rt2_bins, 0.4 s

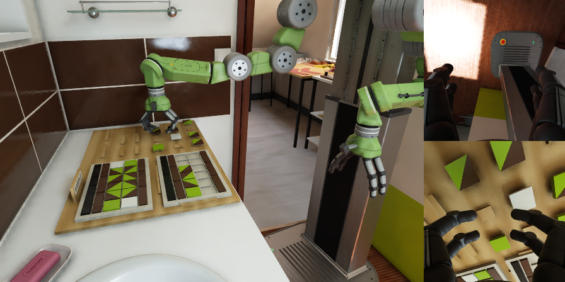R 588 -331 54, -1 1 -100, -85 52 1, 48, tips 18 -32 130, 18 32 131, -18 32 131, -18 -32 131. L 126 199 6, 0 0 -100, 0 -100 0, 126, tips 18 74 147, 18 -74 147, -18 -74 147, -18 74 147. Base. Camera 804 660 456, -37 -83 -41, -91 41 -2

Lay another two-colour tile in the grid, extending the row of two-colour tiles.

0 130 68 109 129 127 194 159 128 128 128 128 128 128 128 128 128 128 128 128 128 128 128 128 128 128 0 128 128 128 128 128 128 128 128 128 128 128 128 128 128 128
